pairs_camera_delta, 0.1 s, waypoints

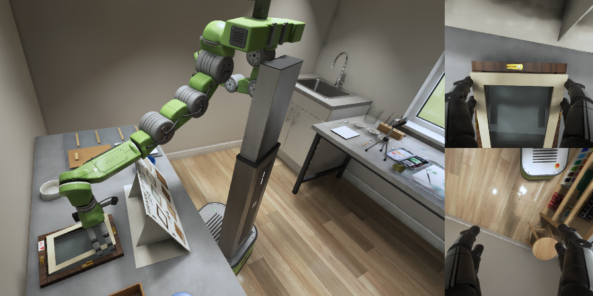R -170 -358 1679, -14 82 55, -57 39 -73, 126, tips 18 -74 147, 18 74 147, -18 74 147, -18 -74 147. L -432 300 881, -1 77 63, 52 54 -66, 126, tips 18 80 143, 18 -81 143, -18 -81 142, -18 80 143. Base. Camera 845, 15 -82 -55

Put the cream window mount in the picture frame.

R: position x=+0 y=+0 z=-1 rotation rx=+0.0 ry=+0.0 rz=+0.1 index index_x=+0 index_y=+0 index_z=+0 middle middle_x=+0 middle_y=+0 middle_z=+0 | L: position x=-5 y=+13 z=+6 rotation rx=-0.1 ry=-0.1 rz=+0.1 thumb thumb_x=+0 thumb_y=-30 thumb_z=+8 index index_x=+0 index_y=+42 index_z=+9 middle middle_x=+0 middle_y=+40 middle_z=+9 ring ring_x=+0 ring_y=-45 ring_z=+8 | base forward=+0 left=+0 turn_left=+0.0
